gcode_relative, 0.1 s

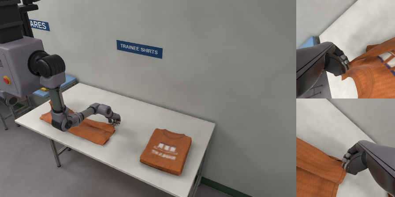R 432 -248 853, -6 0 -100, 100 0 -6, 0, tips 16 44 122, 21 58 125, 5 59 125, -11 54 122, -30 55 110. L 413 337 915, -24 0 -97, -97 0 24, 0, tips 15 -43 122, 21 -58 125, 5 -57 125, -11 -53 122, -29 -53 109. Base. Camera -583 -1060 1900, 76 38 -53, 46 -89 2

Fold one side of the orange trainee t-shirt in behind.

T1 G91 G1 X-0.4 Y-1.0 Z8.4 A0.0 B-0.3 C0.0 S0.0
